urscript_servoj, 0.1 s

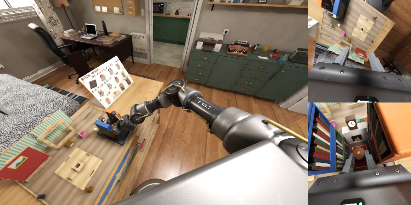R joints 73 1 -118 82 -14 -31 -76, 556 124 64, 46 54 -70, 76 -65 0, 32. L joints 151 45 -131 118 -79 38 -144, 420 360 462, 0 0 -100, -90 43 0, 59. Torso joints 914. Base. Head -18 48. Camera 124 -25 718, 64 -21 -74, -31 -95 0
servoj([1.2783, 0.0227, -2.0638, 1.4231, -0.2523, -0.5391, -1.3337]) # right
rq_move(182) # right
servoj([2.6413, 0.7912, -2.2866, 2.0624, -1.3722, 0.6667, -2.5176]) # left
rq_move(118) # left
set_torso([0.914])
set_base([0.000, 0.000, 0.0000])
set_head([-0.3188, 0.8385])

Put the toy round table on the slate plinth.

servoj([1.2783, 0.0226, -2.0636, 1.4220, -0.2525, -0.5381, -1.3337]) # right
rq_move(147) # right
servoj([2.5793, 0.7857, -2.2837, 2.0658, -1.3426, 0.6058, -2.4246]) # left
rq_move(111) # left
set_base([0.000, 0.000, 0.0001])
